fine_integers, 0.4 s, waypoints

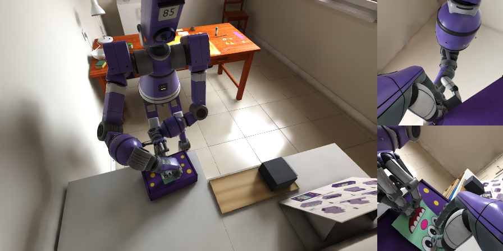R 521 -87 890, 7 -2 -100, -10 100 -2, 19, tips 15 30 124, 21 63 124, 4 64 125, -13 65 122. L 447 -99 900, 97 12 -23, -23 -3 -97, 0, tips 14 -36 125, 23 -49 125, 6 -52 124, -10 -41 59. Base. Camera 910 -121 1644, -64 20 -75, 31 95 -1
52069,-8750,88966,-1492,30671,-320,1883,1531,2950,12445,2119,6274,12441,400,6392,12514,-1260,6472,12197,44736,-9926,89973,-14440,12708,-10075,0,1431,-3608,12474,2281,-4858,12511,587,-5166,12369,-994,-4140,5915,0,0,0

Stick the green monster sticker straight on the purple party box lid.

52008,-8986,88373,-1494,30705,-478,2125,1527,2928,12451,2124,6696,12618,401,6483,12597,-1261,6546,12199,44726,-9898,90150,-14898,13064,-9811,788,1464,-2937,12491,2317,-5772,12620,587,-5848,12465,-992,-4069,5972,2,9,-1
